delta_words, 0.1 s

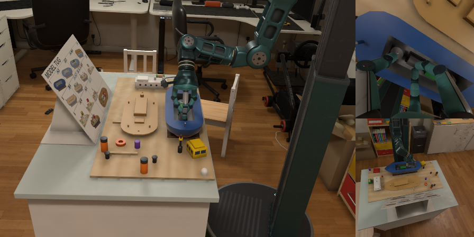R 60 637 1150, 0 100 -6, -3 6 100, 31, tips 0 -52 153, 8 5 151, -9 5 152. Base. Camera 716, 3 51 86, 100 -6 0

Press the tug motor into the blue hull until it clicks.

R right 1 tipaway 0 open 1t500500500i500500501m501500501 B500500500
